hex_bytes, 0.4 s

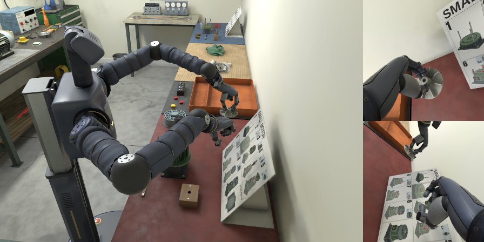R 153 631 853, 34 94 8, 49 -24 84, 10, tips 17 29 106, 18 64 108, 7 43 74, -10 41 66, -22 39 60. L 223 674 1169, 1 100 0, -99 1 -12, 13, tips 14 -34 123, 24 -62 125, 5 -62 125, -10 -43 56, -22 -42 51. Base. Camera 873, -1 54 84, 100 1 0

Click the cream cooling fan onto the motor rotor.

800800800800800800E618008008008008008008008008008008008008008008009FDBAF5E4800800800FFF800800800800800800800800800800800800800800800800800800
